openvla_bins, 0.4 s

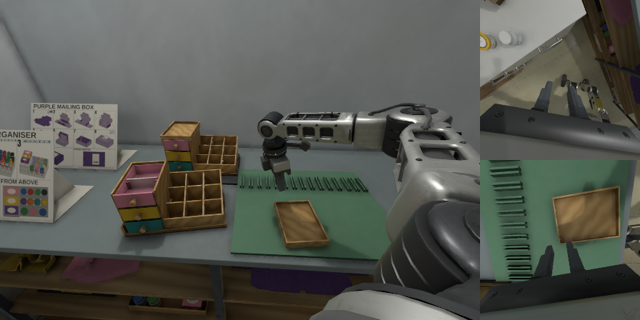R 130 78 639, 21 82 53, 14 52 -85, 26. L -495 199 56, 0 85 52, 74 -35 57, 30. Base. Head -43 31. Camera 1357, 0 -85 -52

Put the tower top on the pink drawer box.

156 144 145 129 139 137 59 128 128 128 128 128 128 70 128 128 128 128 128
